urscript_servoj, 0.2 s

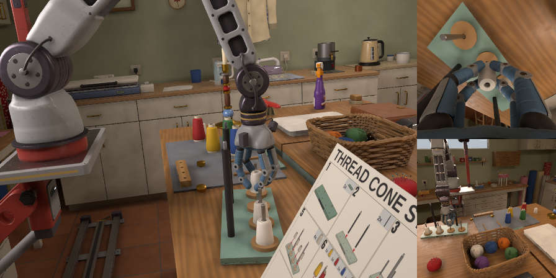R joints 9 44 116 0 20 40, 697 -80 90, 0 0 -100, 65 -76 0, 7, tips 19 -10 146, 18 13 146, -18 13 146, -18 -11 146. Torso joints 523. Base. Camera 487 -947 458, 11 96 -27, 99 -14 -8
servoj([0.1656, 0.7654, 2.0308, 0.0015, 0.3426, 0.6928])
rq_move(241)
set_thumb([0.019, -0.010, 0.146])
set_index([0.018, 0.013, 0.146])
set_middle([-0.018, 0.013, 0.146])
set_ring([-0.018, -0.011, 0.146])
set_torso([0.523])
set_base([0.000, 0.000, 0.0000])

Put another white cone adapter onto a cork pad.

servoj([0.1657, 0.8331, 2.0167, 0.0021, 0.2862, 0.6919])
rq_move(255)
set_thumb([0.018, -0.002, 0.142])
set_index([0.019, 0.001, 0.141])
set_middle([-0.017, 0.000, 0.141])
set_ring([-0.017, 0.001, 0.141])
